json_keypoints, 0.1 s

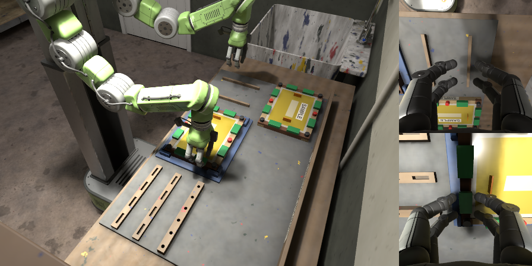R 534 -179 72, -2 0 -100, -1 100 0, 30, tips 18 -23 146, 18 23 147, -18 23 147, -18 -23 146. L 460 314 130, 0 0 -100, 0 100 0, 30, tips 18 23 146, 18 -23 146, -18 -23 147, -18 23 147. Base. Camera 800 -720 813, -31 62 -72, 89 45 0
{"right": {"points": [535.8, -179.4, 191.6, 533.8, -204.4, 71.7, 533.2, -154.5, 71.7], "thumb": [18.2, -22.7, 146.2], "index": [18.4, 23.2, 146.6], "middle": [-18.4, 23.2, 146.8], "ring": [-18.4, -22.9, 146.1]}, "left": {"points": [459.6, 313.3, 250.2, 459.8, 338.6, 130.3, 459.6, 288.9, 130.1], "thumb": [18.2, 23.2, 146.4], "index": [18.4, -22.5, 146.5], "middle": [-18.4, -22.6, 146.5], "ring": [-18.4, 22.7, 146.6]}, "base": [0.0, 0.0, 0.000]}

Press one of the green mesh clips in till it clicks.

{"right": {"points": [531.7, -179.3, 192.9, 531.5, -198.8, 72.7, 527.8, -157.5, 73.1], "thumb": [18.2, -19.0, 146.2], "index": [18.4, 18.5, 146.6], "middle": [-18.4, 18.5, 146.7], "ring": [-18.4, -19.0, 146.1]}, "left": {"points": [459.5, 313.2, 250.3, 459.7, 338.7, 130.4, 459.5, 288.6, 130.2], "thumb": [18.2, 23.9, 146.7], "index": [18.4, -23.1, 146.1], "middle": [-18.4, -22.2, 146.6], "ring": [-18.4, 22.3, 146.6]}, "base": [-0.2, 0.0, 0.000]}
